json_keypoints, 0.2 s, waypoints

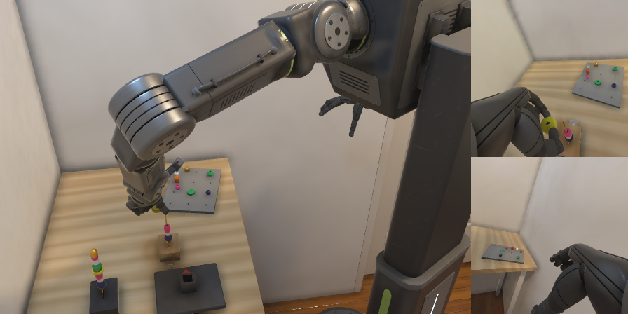R 279 -142 206, 19 47 -86, 91 25 34, 81, tips 13 -10 103, 18 89 104, 3 90 105, -11 90 102, -24 88 86. L 334 398 148, -6 -39 -92, -97 -19 14, 9, tips 15 -24 90, 15 -53 91, 5 -38 53, -8 -35 48, -18 -35 43. Base. Camera -451 785 882, 65 -51 -57, -62 -78 -1
{"right": {"points": [256.4, -198.5, 309.1, 233.9, -154.3, 188.9, 325.0, -129.0, 223.2], "thumb": [12.6, -10.4, 103.3], "index": [17.7, 89.0, 104.3], "middle": [3.3, 89.6, 105.3], "ring": [-10.5, 89.9, 102.2], "little": [-23.6, 87.9, 85.7]}, "left": {"points": [340.5, 444.3, 258.2, 319.5, 394.7, 149.9, 347.9, 400.3, 145.8], "thumb": [14.8, -23.6, 90.5], "index": [14.7, -53.3, 91.3], "middle": [5.0, -37.6, 53.1], "ring": [-8.1, -35.4, 47.6], "little": [-18.3, -34.7, 43.0]}, "base": [0.0, 0.0, 0.000]}

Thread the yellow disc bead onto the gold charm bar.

{"right": {"points": [257.1, -199.2, 308.9, 234.5, -154.9, 188.6, 325.6, -129.6, 222.9], "thumb": [12.5, -10.3, 103.3]}, "left": {"points": [340.8, 440.3, 258.1, 324.8, 391.3, 149.3, 344.2, 395.3, 146.5], "thumb": [15.4, -31.1, 87.0], "index": [15.9, -45.8, 88.4], "middle": [5.0, -37.7, 53.1], "ring": [-8.4, -34.8, 48.1], "little": [-18.0, -34.8, 42.9]}, "base": [0.2, 0.0, 0.000]}
